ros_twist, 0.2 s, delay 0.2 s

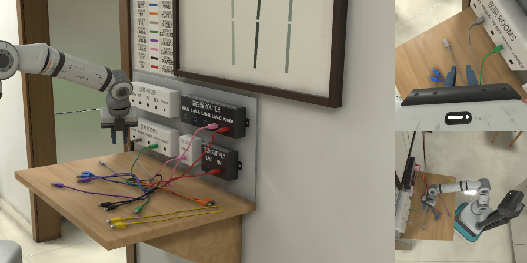R 401 458 116, -11 49 -86, 97 23 1, 23. Base. Camera 754 -1305 564, -6 97 -23, 100 6 0

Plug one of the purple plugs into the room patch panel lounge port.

twist: {linear: {x: -0.065, y: -0.075, z: -0.022}, angular: {x: -0.03, y: 0.01, z: 1.28}}
gripper: {position: 0.023}
cmd_vel: {linear: {x: 0.000, y: 0.000}, angular: {z: 0.00}}
